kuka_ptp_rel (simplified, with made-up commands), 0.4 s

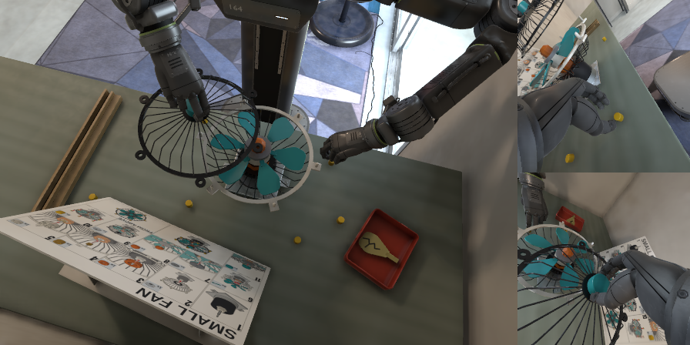R joints 126 39 -108 115 98 -52 32, 470 -42 254, 0 -1 -100, 71 71 -1, 28, tips 14 18 104, 20 59 105, 6 59 105, -9 35 47, -18 35 43. L joints 111 84 -127 122 113 -49 -53, 377 266 51, 0 0 -100, -22 97 1, 28, tips 12 -19 104, 20 -60 105, 5 -60 105, -8 -34 55, -18 -33 50. Torso joints 645. Base. Camera 793 144 732, -42 -7 -90, -25 97 4

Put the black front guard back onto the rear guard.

R: PTP_REL {A1 -1.63, A2 -12.45, A3 2.05, A4 -6.85, A5 0.66, A6 2.17, A7 1.70}
R: GRIP(13.5)
L: PTP_REL {A1 0.04, A2 0.04, A3 0.02, A4 0.05, A5 -0.03, A6 -0.04, A7 0.05}
L: GRIP(28.2)
